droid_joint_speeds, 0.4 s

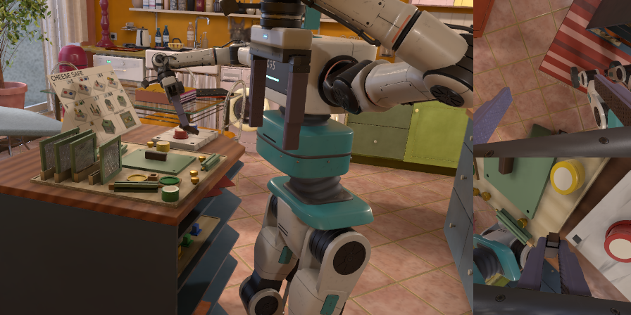R joints 103 99 -111 87 -59 103 1, 246 -481 960, -23 59 -78, -28 -80 -53, 20. L joints 150 77 -114 116 -62 115 -137, 310 370 1170, 0 0 -100, 0 -100 0, 128. Torso joints 394. Base. Camera 618 1008 1356, -34 -88 -32, -94 34 5

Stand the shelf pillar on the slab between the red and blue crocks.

[0.18, 0.28, 0.05, -0.07, -0.04, 0.04, -0.75, 0.92, 0.00, 0.00, 0.00, 0.00, 0.00, 0.00, 0.00, 0.00, 0.000, 0.000, 0.000, 0.000]
